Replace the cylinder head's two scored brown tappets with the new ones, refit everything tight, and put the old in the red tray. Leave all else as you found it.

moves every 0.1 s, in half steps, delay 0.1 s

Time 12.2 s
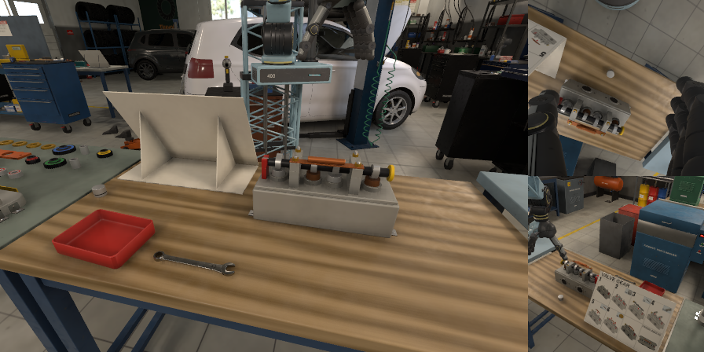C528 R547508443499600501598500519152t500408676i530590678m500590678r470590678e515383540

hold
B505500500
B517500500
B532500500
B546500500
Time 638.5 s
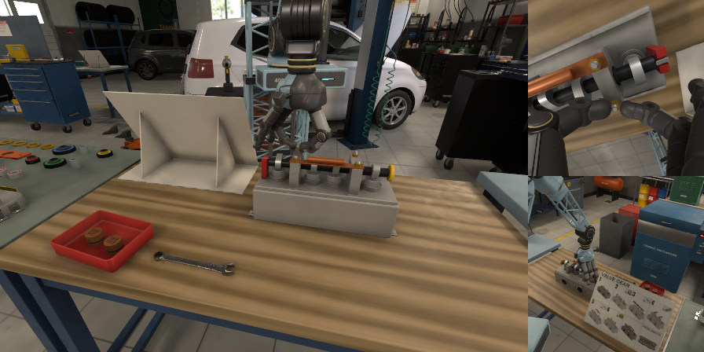C528 R519560395501600502415500553011t500482657i530603672m500516659r470603672e538404469

R501500502498404501500i500502499r500502499
R500500500498406501500
R500498500500406500500i500504498r500504498
R500498500500406500500i500510493r500510494
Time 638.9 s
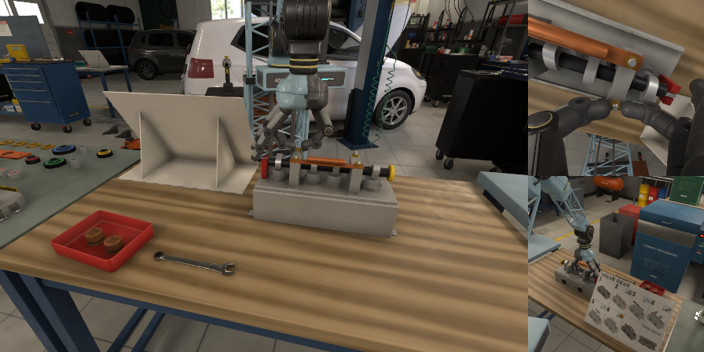C528 R520560395499600502400500496012t500481657i530604672m500516659r470605672e531402469

R500498500500406500500i500514490m500501501r500514490
R501500502500406500500t500500501i500514490r500513491
R500500500500406500500i500510492r500510492
R500500500500412500500i500506495r500506495e453500501
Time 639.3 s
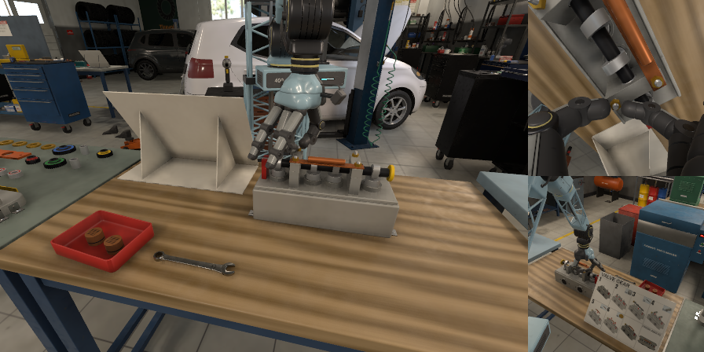C528 R520560395498600501431500427012t500481658i530621661m500517660r470619662e523402469

R500498500500444500500r500504497
hold
Ri500504496
hold
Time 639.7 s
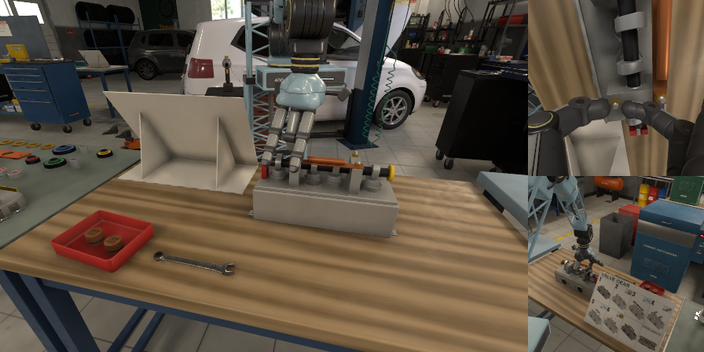C528 R520560395498600501459500409013t500481658i530622660m500517660r470624658e517402470

Rt500502500i500503497m500498500
Rt500501500i500503497m500499500
Rt500504498i500502498m500494497r500500499
Rt500501500i500503497m500499500r500502498
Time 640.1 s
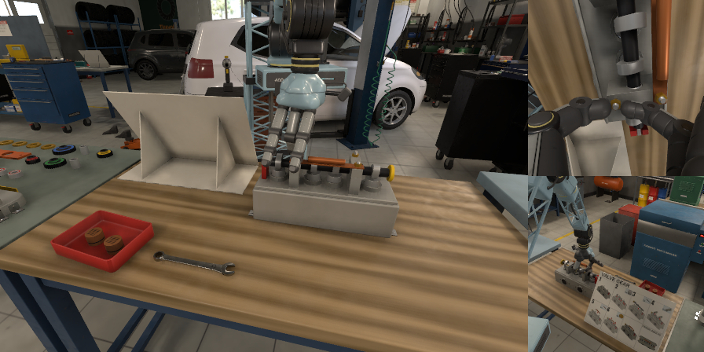C528 R520560395498600501458500409010t500482658i530621660m500516660r470623659e517402470

R500500500500502500500t500501500m500499500
R500500500500506500500t500502499i500502498m500497499r500502498
R500502500500516500500i500501499m500496498r500500499
R500502500502544499500i500500499r500499501
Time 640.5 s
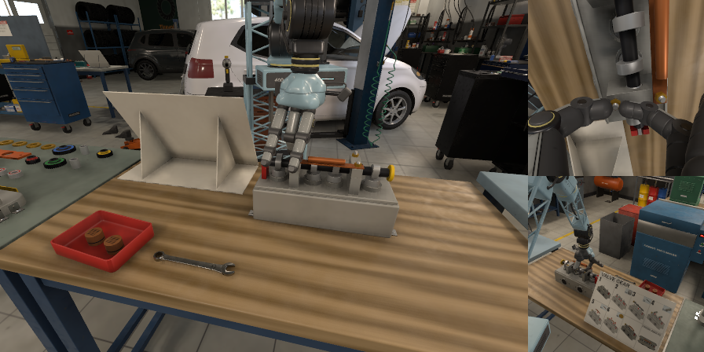C528 R520560395498600501456500410007t500484657i530619662m500513659r470620661e517402470

R498502501502574499500t500502499i500501499
R500502500500592500500i500501499r500501499
R500502500500596500500
R500502500500596500500
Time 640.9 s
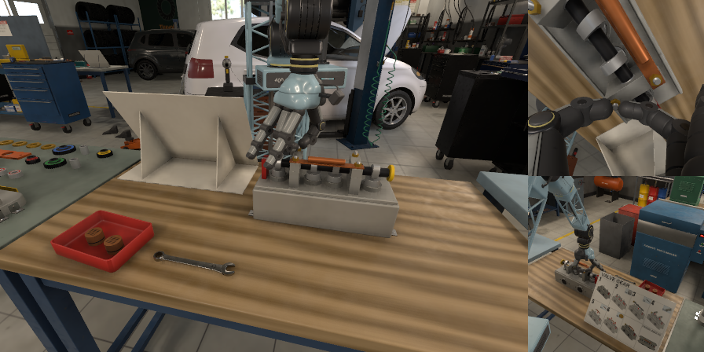C528 R520560395499600502417500445007t500484657i530616665m500513659r470619662e522402469

R500502500500596500500r500498501
R500502500500596500500r500497502
R500502500500596500500r500496503
R500502500502594499500r500497502
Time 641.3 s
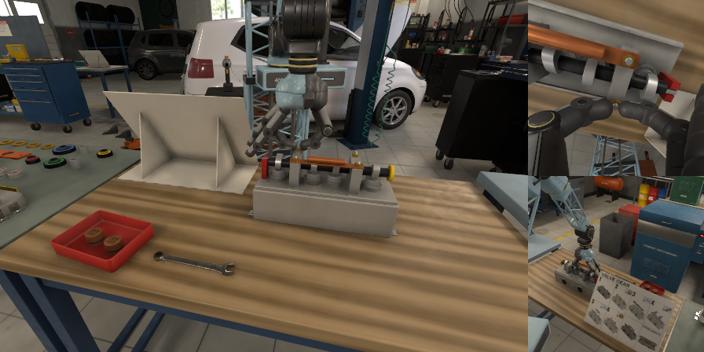C528 R520560395501600502401501510007t500484657i530615665m500513659r470616664e531402469

R500502500502594499500
R499502498500594500500e536508498
R499502498501588502500
R499502498501558502500
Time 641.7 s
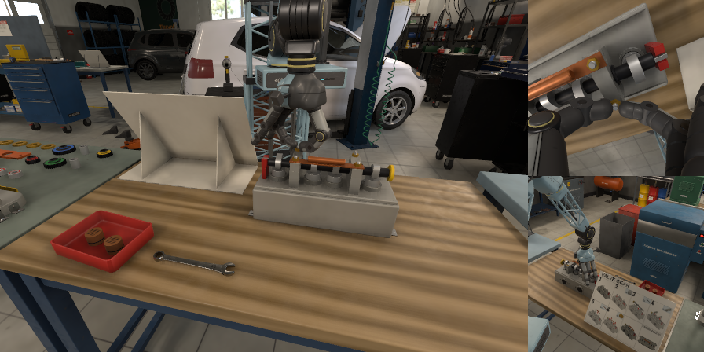C528 R520560395502600501429501570006t500484657i530615665m500513659r470613666e538403469

Rt500503499i500502498m500495498r500498501
Ri500501499m500494498r500497502
R500502500500498500500t500503499i500501499r500496503
Ri500502499m500495498
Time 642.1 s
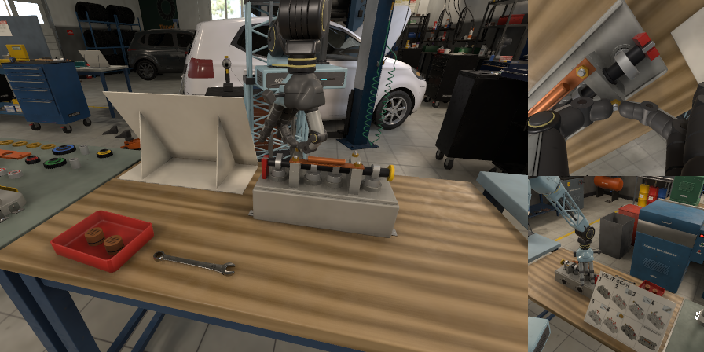C528 R520560395502600501442500582006t500484657i530613667m500514659r470611667e542404469

Rt500501499i500502499m500498499r500501500
R500502500500496500500t500499500m500501500r500502498
R500502500500492500500
R498502501500480500500t500498500m500501500
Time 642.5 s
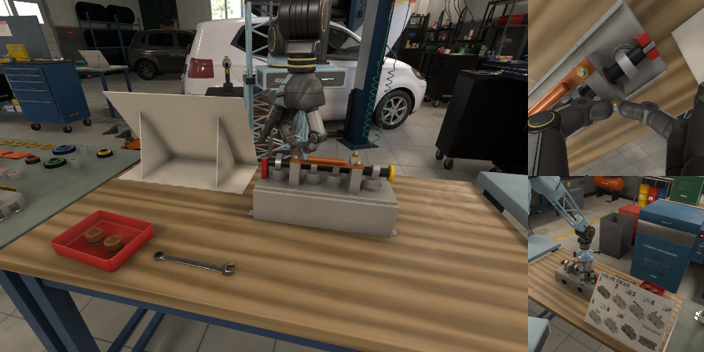C528 R520560395502600501442500581007t500484657i530613667m500514659r470611668e542404469

R500502500500452500500m500502500
R500500500500424500500
R500500500500408500500t500499500m500501500
R500500500500404500500
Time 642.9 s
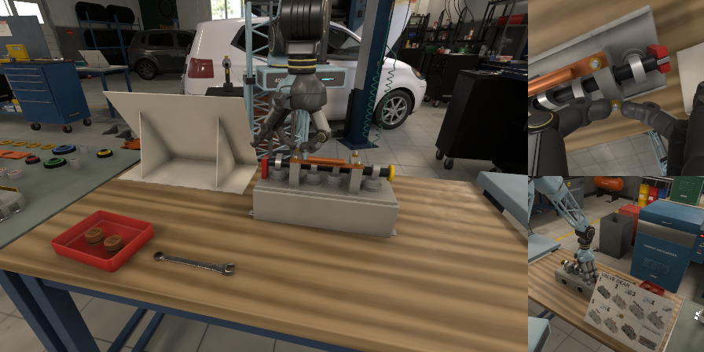C528 R520560395501600502420500560010t500482657i530612667m500516659r470611667e538404469

R500500500498406501500
R500498500498406501500
R500498500500406500500i500503498r500502499
R500498500500406500500i500506496r500505497
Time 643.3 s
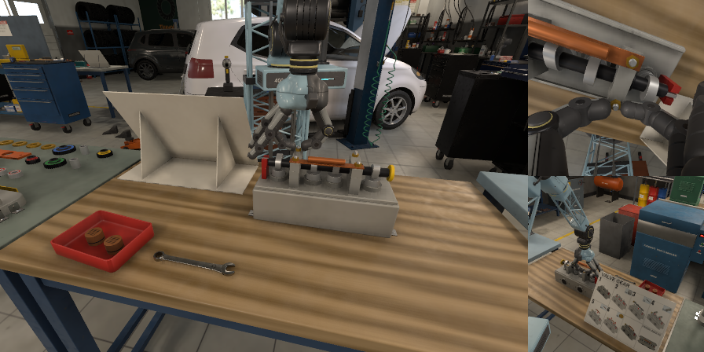C528 R520560395499600502401500487011t500482657i530612667m500516659r470612666e531402469

R500500500500406500500t500499501i500507494m500501501r500508495e452498502
R500500500500406500500i500507495r500508494
R498500501500406500500i500505496r500506495
R500500500500412500500i500505495r500504496
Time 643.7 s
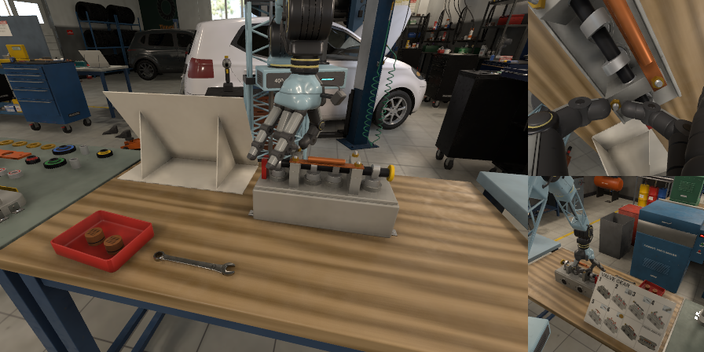C528 R520560395498600502425500434012t500481657i530617664m500516659r470620661e522402469

R500498500500444500500i500505496
Ri500504497r500502498
R500500500
hold
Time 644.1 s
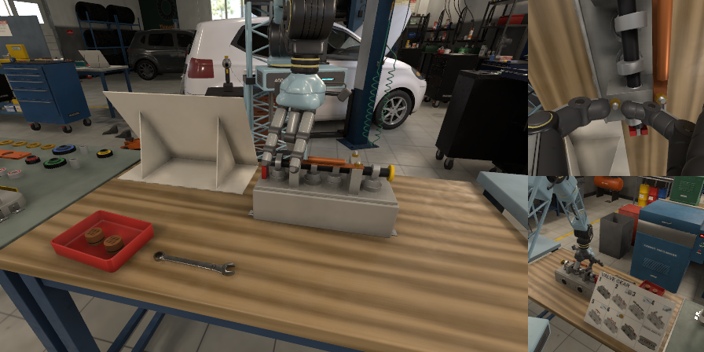C528 R519560395498600501459500409012t500481658i530623659m500517660r470624657e517402470

Rt500502500m500499500
Rt500501500
Rt500503499i500498502m500495498r500498502
Rt500501500i500501500m500499500r500501500
R500500500500502500500
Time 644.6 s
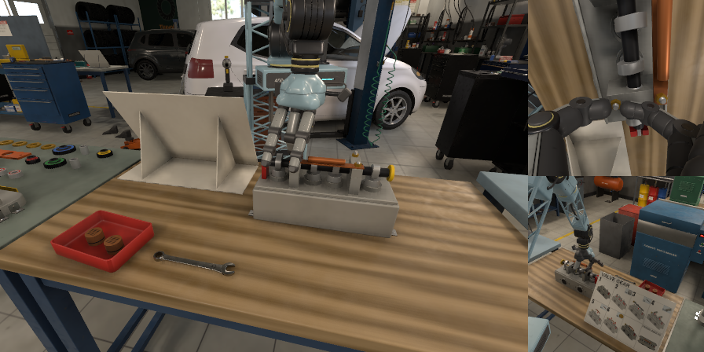C528 R520560395498600501459500409010t500482658i530624657m500515659r470624657e517402470

R500500500500506500500t500502499i500498501m500497499r500498502
R500500500500516500500i500496503r500495504
R500500500500544500500i500497502m500496499
R498500501502576499500t500502499r500495504
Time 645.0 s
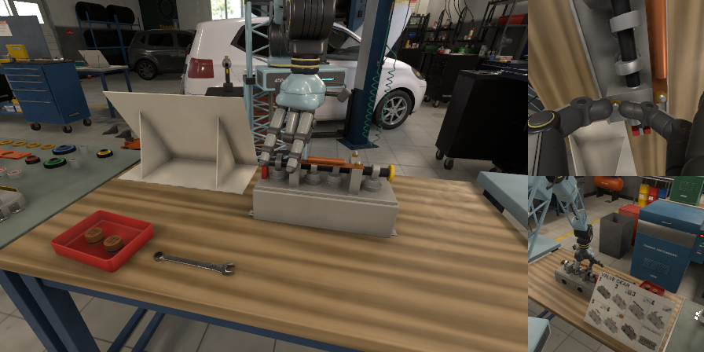C528 R520560395498600501454500411007t500483657i530620661m500514659r470622659e518402470

R500502500502592499500i500503498r500496503
R500502500500594500500t500503499m500496498r500496503
R500502500500594500500i500503498m500495498r500496503
R500502500500596500500t500504499i500501499r500495504
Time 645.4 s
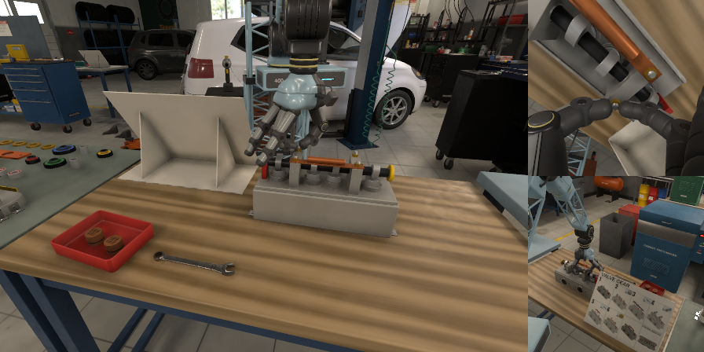C528 R520560395500600502408500460007t500483657i530617664m500514659r470616664e525402469

R500502500500596500500t500504498i500499501m500494497r500494504
R500502500500594500500t500505498i500498502m500493497r500494504
R500504500500594500500i500496503m500492496r500494504e534504497
R500504500500594500500t500506497m500491496r500494504
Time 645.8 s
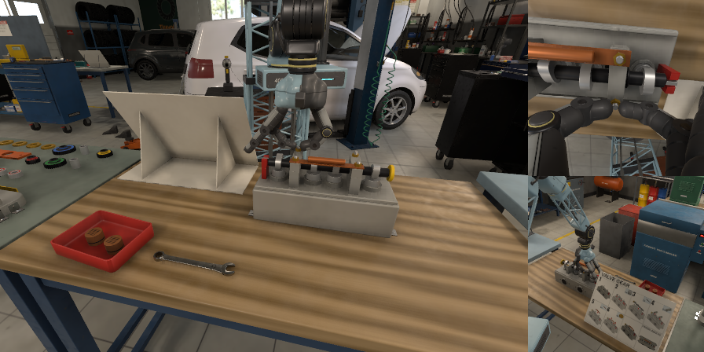C528 R520560396501600502402501519007t500484657i530617664m500514659r470610668e533403469

R499504498500594500500i500497502m500490495r500493504
R499504498502588499500t500507497i500499501r500494503
R499504498503556500500i500499500r500494503
R500504500501522502500t500506497i500499500r500494503
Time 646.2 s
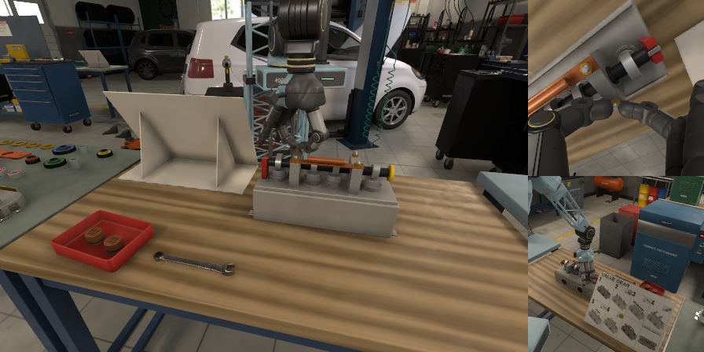C528 R520560396502600500434501575006t500484657i530609669m500513659r470603672e540404469

Ri500498501r500494503
Ri500494504
Rt500504498i500495503m500493497r500498501
Rt500501499i500499500m500497499r500501499
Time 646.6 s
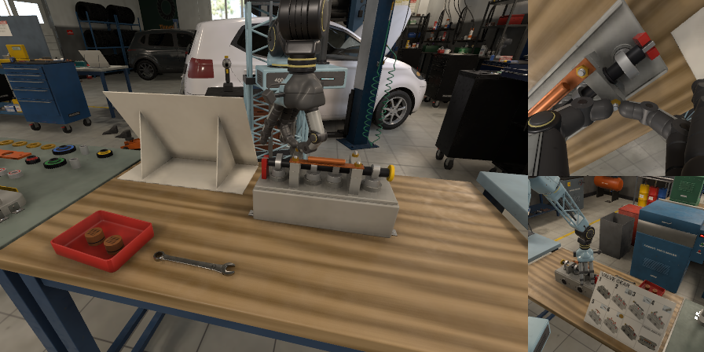C528 R520560395502600501442500582006t500484657i530605672m500514659r470596676e542404469

R498504501500496500500t500499500i500504497m500501500r500502499
R500504500500492500500
R500502500500480500500t500499500
R500502500500452500500t500498500m500502500r500501500
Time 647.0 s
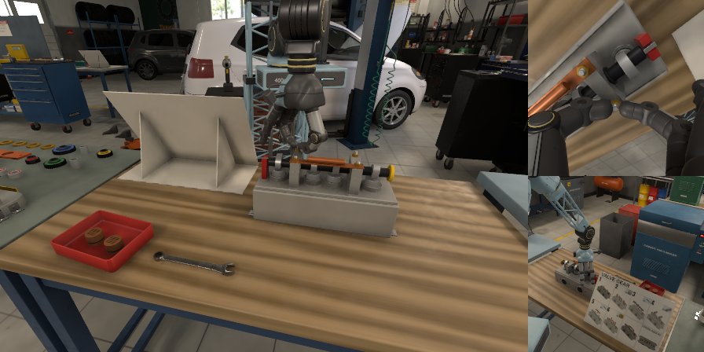C528 R520560395502600501440501580008t500483657i530607670m500514659r470598675e542404469

R500500500500422500500
R499500498500408500500t500498500m500502500
R500500500500404500500
R500500500500406500500i500502499r500503498
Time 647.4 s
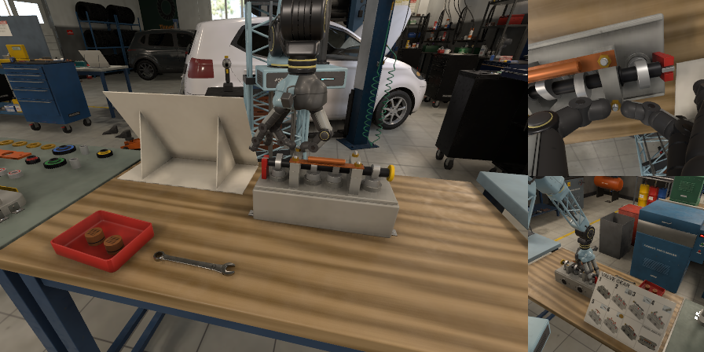C528 R520560395501600502407500537011t500482657i530608669m500516659r470599675e536403469

R500500500500406500500i500508495r500512493
R500500500500406500500i500511492m500500501r500516490e453496503
R500500500499406498500t500500501i500511491r500516489
R498498501499406498500i500508493r500514490
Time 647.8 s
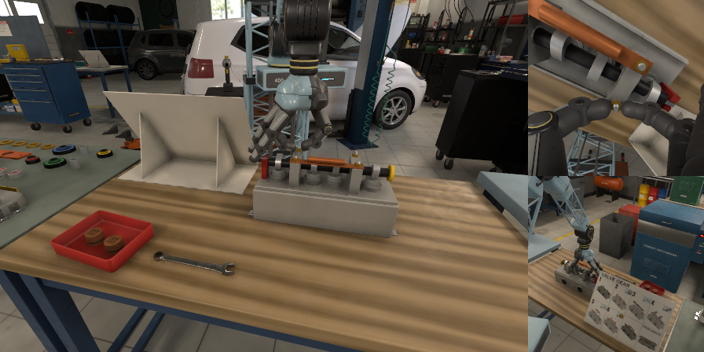C528 R520560395500600502404500470012t500481657i530617664m500517660r470611667e528403469

R500498500500406500500i500506495r500510492
R501498502498406501500
R500500500500412500500r500502498
R498500501500444500500r500505496
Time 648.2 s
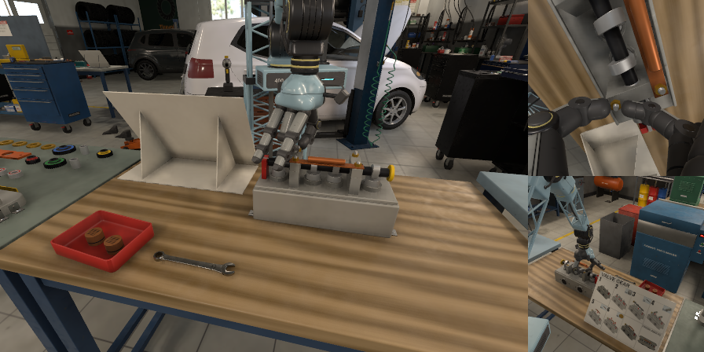C528 R520560395499600502437500422012t500481658i530624657m500517660r470621660e520402469

Rr500505496
R502500499500498500500
hold
Rt500502500m500498500
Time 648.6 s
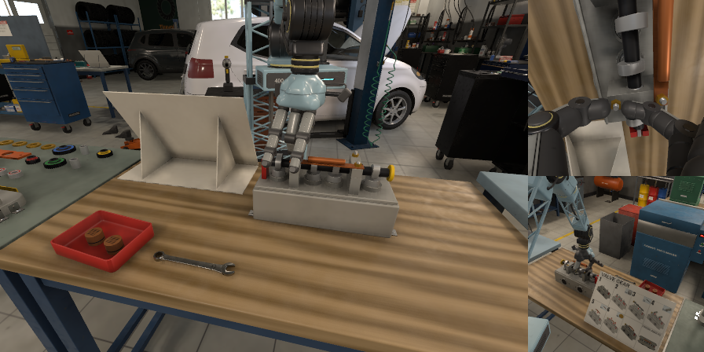C528 R520560395498600501459500409012t500481658i530624657m500517660r470624658e517402469

Rt500501500m500499500
R500500503500502500500t500504498i500498502m500494497r500499500
Rt500501500i500500499m500499500r500501499
R500500500500502500500t500501500m500499500
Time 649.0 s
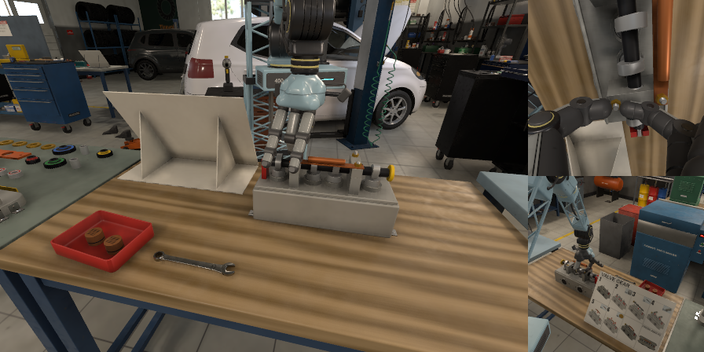C528 R520560395498600501458501409008t500483657i530624658m500514659r470621660e517402469

R500500500500506500500t500501499i500499501m500496498r500502498
R500500500500516500500t500502499i500499500r500500499
R500500500500544500500m500496499r500499500
R500500500500576500500i500499501r500501499
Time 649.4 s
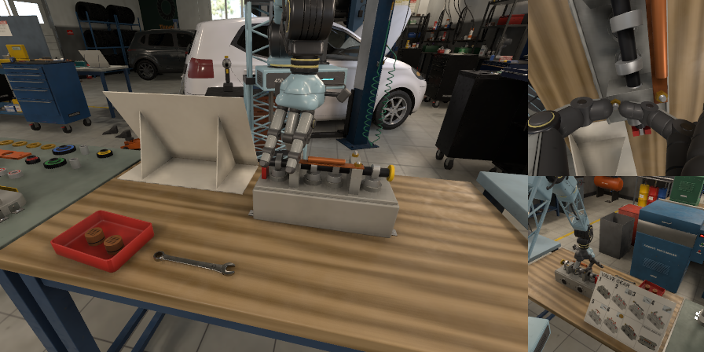C528 R519560395498600501451500413007t500484657i530620661m500514659r470618663e518402470

R500502500500592500500t500502499i500496503r500502498
R500502500500594500500i500495504
R500502500502594499500
R500502500502596499500i500498502r500504497
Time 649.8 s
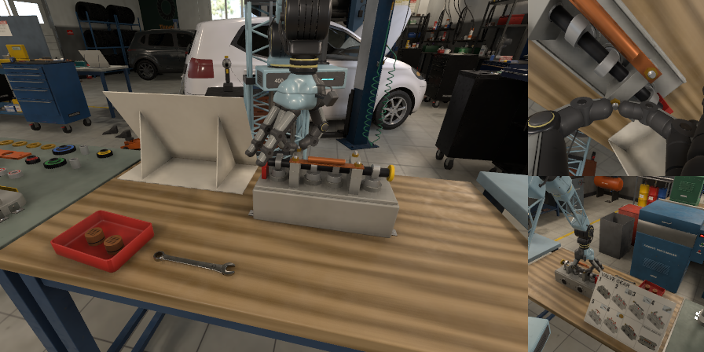C528 R519560395500600502408500460007t500483657i530616664m500513659r470614666e525402469

R500502500500596500500i500498502e534502497
R500502500500594500500
R500502500500594500500i500500499
R499504498500594500500i500501499
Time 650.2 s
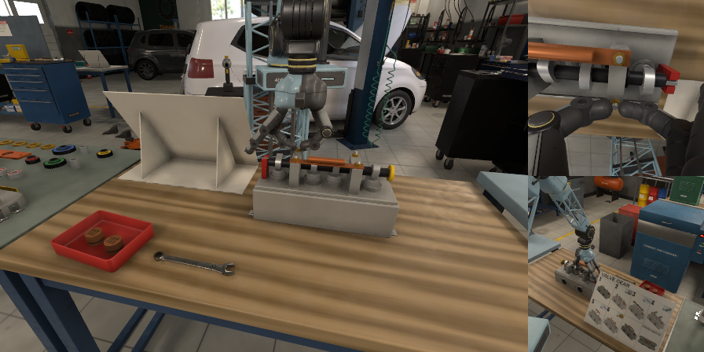C528 R520560396502600502404501527007t500483657i530614666m500513659r470618663e532403469

R499504498500594500500t500504498i500499501m500495498r500499501
R499504498500588500500i500494504r500497502
R499502498501556502500i500495503
R499502498501522502500i500498501r500498502
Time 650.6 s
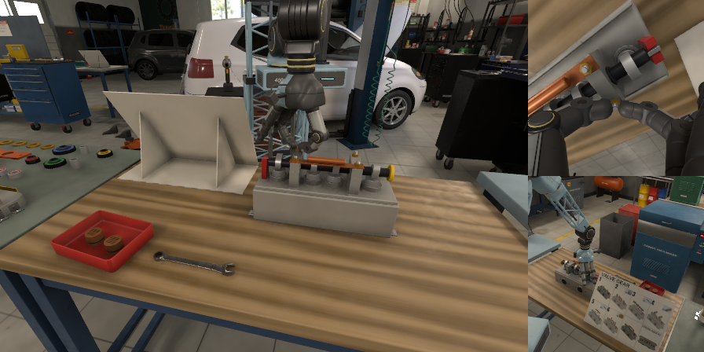C528 R520560396502600500439501579006t500484657i530611668m500513659r470616665e541404469

Ri500497502r500495503
Ri500496503
Rt500503499i500497502m500496498r500498502
Rt500501500i500501499m500498500r500503498
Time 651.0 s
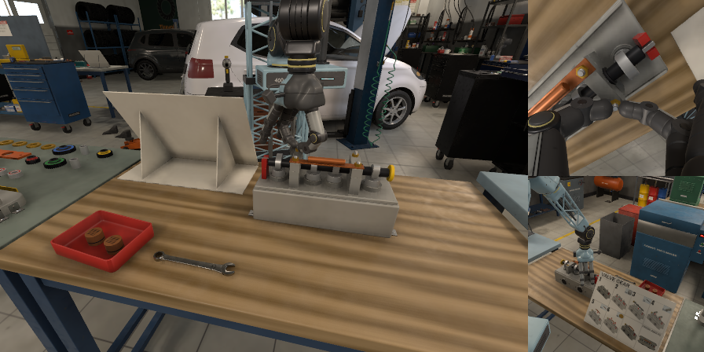C528 R520560395502600501442500582006t500484657i530608670m500513659r470611668e543404469

R499502498500496500500t500499500i500503498m500501500r500503498
R500502500500492500500i500503498r500502499
R500504500500480500500t500498500m500501500r500505496
R500502500500452500500t500498500m500502500r500503497
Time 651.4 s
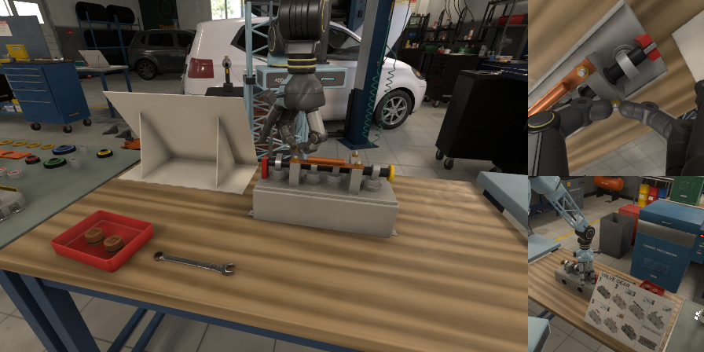C528 R520560395501600501440500580008t500483657i530610668m500514659r470613667e542404469

R500500500500424500500t500498500r500501499
R500498500500408500500
R500500500500404500500
R500500500500404500500i500504497r500503498e452494502
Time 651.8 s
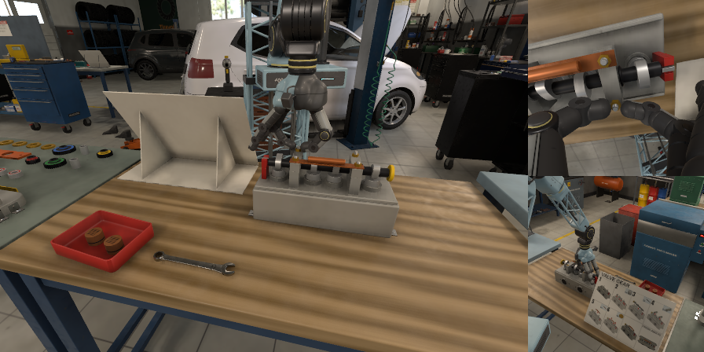C528 R520560395501600502407500537011t500481657i530610668m500516659r470615665e537403469

R500500500500406500500i500509493r500506495
R499498498500406500500i500510493m500501501r500506495
R500498500500406500500t500500501i500508494r500505495
R500500500499406498500i500505496r500504496
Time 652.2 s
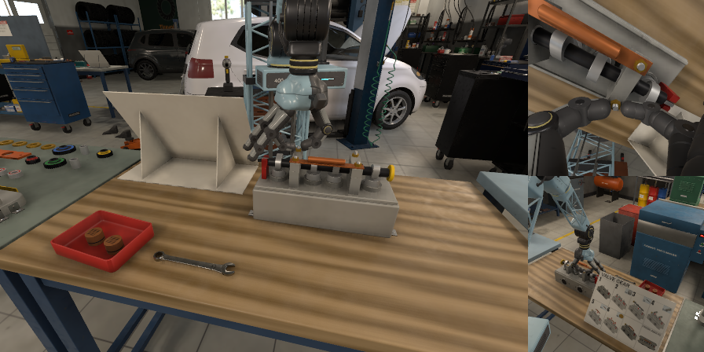C528 R520560395499600502405500470012t500481657i530620661m500516660r470621660e528403469

R498500501499408498500i500503497
R500500500500408500500i500505496r500502498
R501498502500412500500
R501500502500444500500i500503497
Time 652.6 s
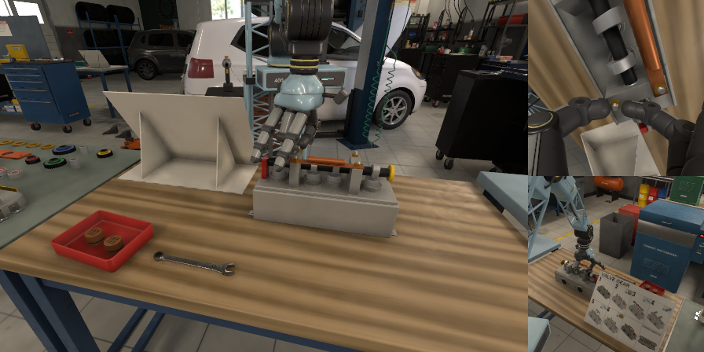C528 R520560395499600502444500417012t500481658i530623659m500517660r470624657e520402469

R498500501500478500500r500501500
R500500500
hold
hold
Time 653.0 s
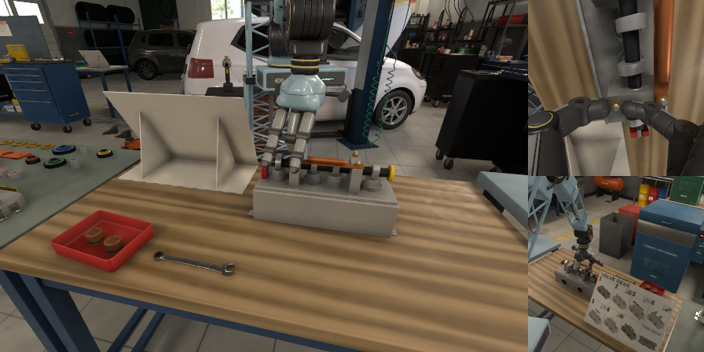C528 R520560395498600501459501409012t500481658i530625657m500517660r470625656e517402469

hold
Rt500504500m500496500
R500500500500502500500t500502499i500499501m500497499
Rt500506497i500495504m500491495r500497503
R500500500500502500500t500502500i500501500m500499500r500499500
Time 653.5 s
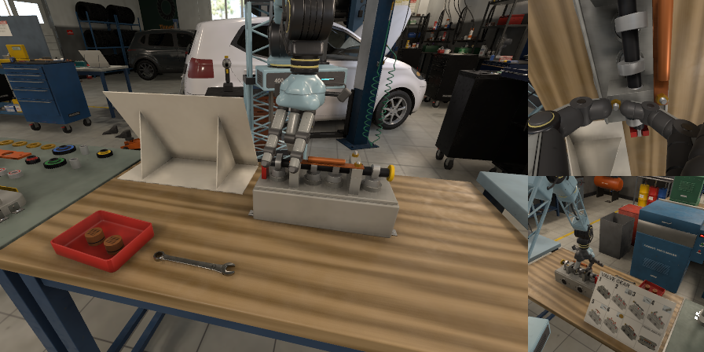C528 R520560395498600501458501409009t500483658i530625657m500515660r470625657e517402469

R500500500500506500500t500502499i500500501m500496499r500499500
R500500500500516500500i500497502r500498502
R500502500500544500500i500494505r500496504
R500502500500574500500i500496503r500494505
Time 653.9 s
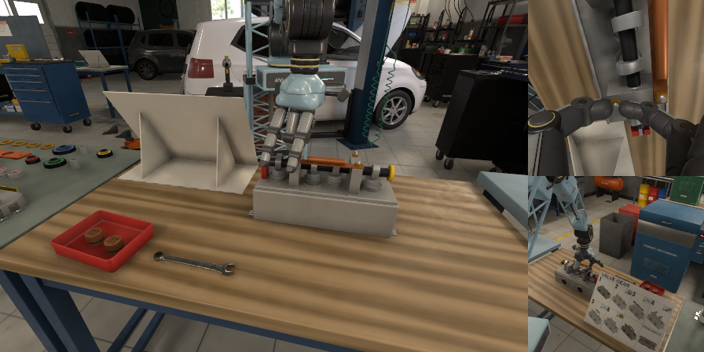C528 R520560395499600501454501411006t500484657i530623658m500513659r470623658e518402469

R500502500500592500500r500497503
R500502500500596500500i500504497r500498502e534502497
R500502500500596500500i500504497r500497502
R500502500502596499500r500499501
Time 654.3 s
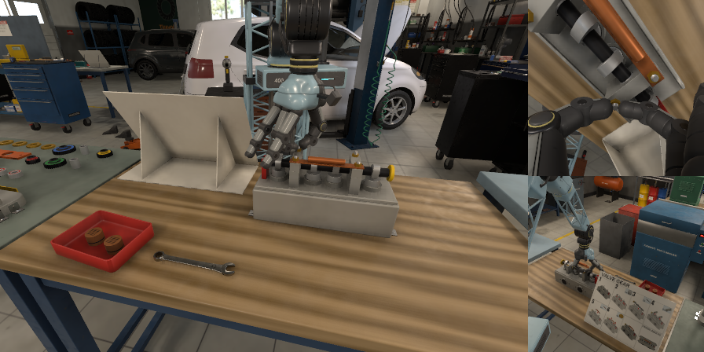C528 R519560395499600502412500452006t500484657i530615666m500513659r470619662e525402469

R500502500502596499500t500503499i500501499
R500502500500594500500
R500502500500594500500
R500504500500596500500i500498501
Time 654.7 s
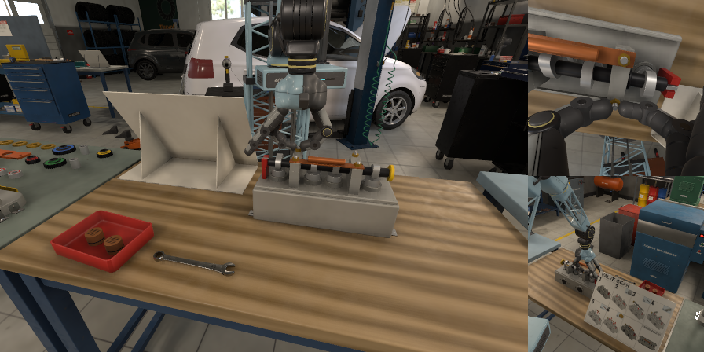C528 R520560396501600502402501518006t500483657i530617664m500513659r470617664e532403469

R499504498501596502500i500497502
R499504498501588502500i500496502
R499504498500556500500i500496503
R499504498500522500500r500499500
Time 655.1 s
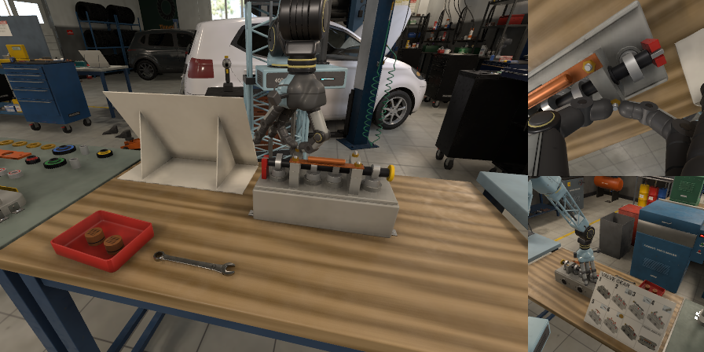C528 R520560396502600501434500575006t500484657i530614665m500513659r470617663e541404469

hold
hold
Rt500502499m500497499r500498501
R497502500500496500500t500501500m500499500r500499501
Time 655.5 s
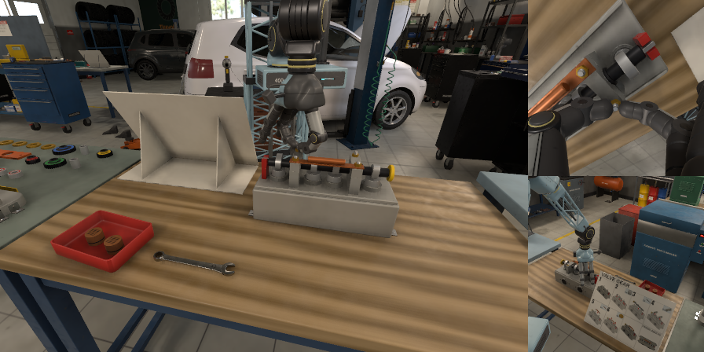C528 R520560395502600501442500582006t500484657i530612667m500514659r470616664e543404469

R499502498500492500500t500499500m500501500r500501500
R499502498500482500500i500501500r500501500
R500502500500452500500t500498500m500501500
R500502500500422500500t500498500m500501500e457494500
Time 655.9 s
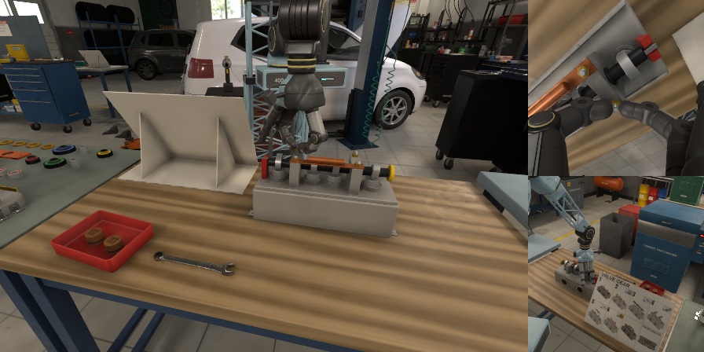C528 R520560395502600501440501580007t500484657i530611668m500514659r470616664e542404469

R500500500500408500500t500498500m500502500
R500500500500404500500i500501499
R501500502500404500500t500499500m500501500
R500500500500406500500i500500499
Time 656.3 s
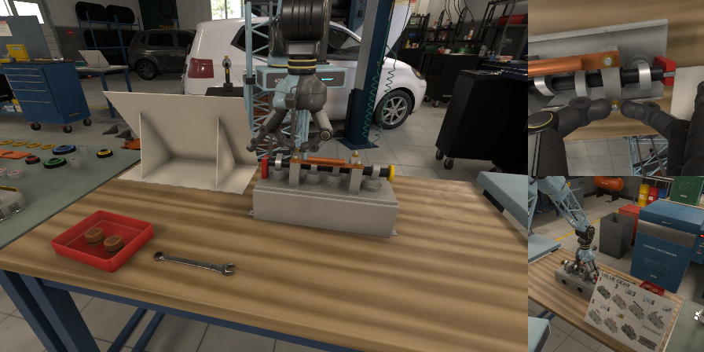C528 R520560395501600502404500529011t500481657i530612667m500516659r470616665e534403469

R500498500500406500500i500505496r500504497
R500498500500406500500i500508493m500500501r500506495
R500498500500406500500i500509493r500507494
R500500500500408500500i500507494
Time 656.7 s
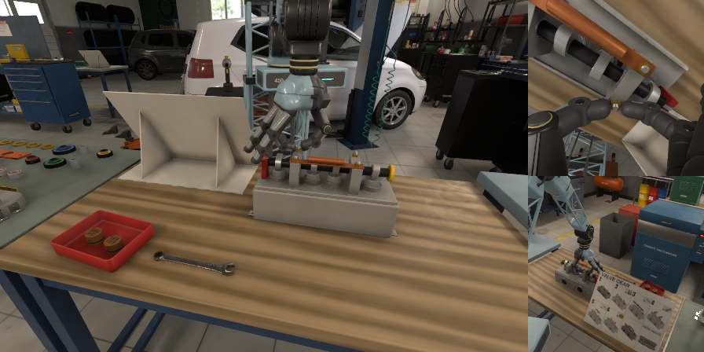C528 R520560395499600502407500462012t500481657i530617664m500516659r470619662e526402469

R500500500500406500500i500505496r500503497
R501500502499412498500r500502498
R500500500499444498500e467498502
R498500501
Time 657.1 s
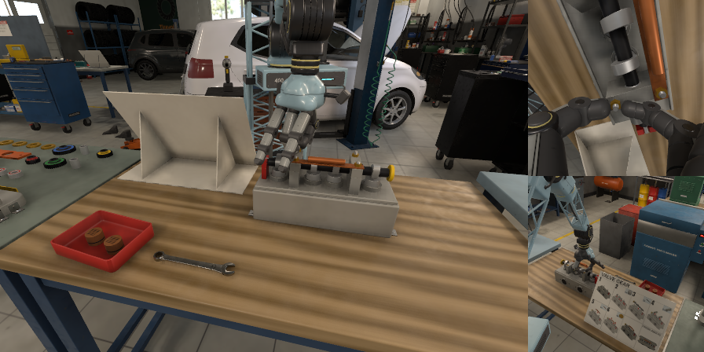C528 R520560395498600501450500413012t500481657i530624657m500517660r470624658e519402469

R500500500500498500500
Rt500500501
Rt500501501m500498500
Rm500499500
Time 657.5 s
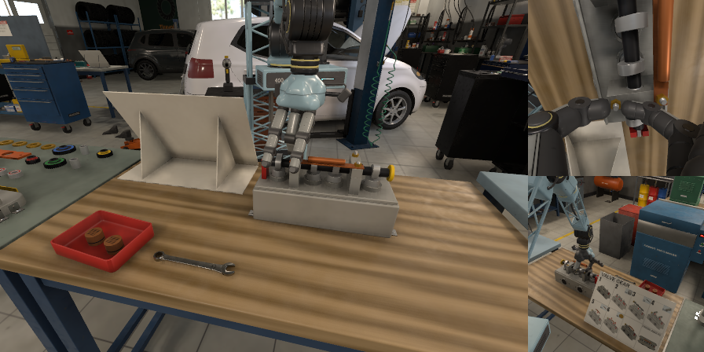C528 R520560395498600501459500409012t500481658i530624657m500516660r470624657e517402469

R500500500500502500500t500503498i500498502m500494497r500498502
Rt500501500i500501500m500499500r500501500
R500500500500502500500m500499500
R501500502500506500500t500502499i500499501m500496498r500499501
R500500500500516500500i500496503m500496498r500497503
